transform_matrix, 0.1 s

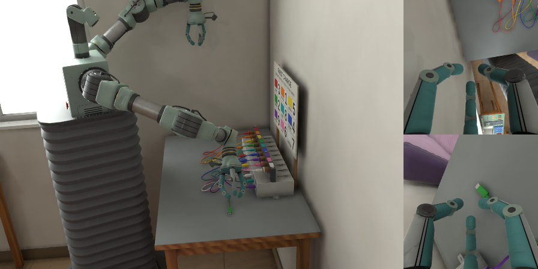R 456 -488 60, -23 -67 -70, 22 67 -71, 30, tips 0 -23 147, 20 12 147, -20 12 147. L 601 176 527, 0 0 -100, 0 -100 0, 30, tips 0 23 147, 20 -11 147, -20 -11 147. Camera -118 -1737 902, 32 86 -39, 93 -37 -7
right matrix: -0.948 0.221 -0.229 0.456 0.318 0.667 -0.674 -0.488 0.004 -0.712 -0.702 0.060; gripper: 0.030; thumb: 0.000 -0.023 0.147; index: 0.020 0.012 0.147; middle: -0.020 0.012 0.147
left matrix: 1.000 0.001 -0.002 0.601 0.001 -1.000 0.002 0.176 -0.002 -0.002 -1.000 0.527; gripper: 0.030; thumb: 0.000 0.023 0.147; index: 0.020 -0.011 0.147; middle: -0.020 -0.011 0.147

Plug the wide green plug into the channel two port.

right matrix: -0.917 0.261 -0.302 0.457 0.399 0.596 -0.697 -0.476 -0.002 -0.759 -0.651 0.049; index: 0.020 0.011 0.147
left matrix: 1.000 0.001 -0.002 0.600 0.001 -1.000 0.002 0.176 -0.002 -0.002 -1.000 0.528; gripper: 0.031; index: 0.020 -0.012 0.147; middle: -0.020 -0.012 0.147
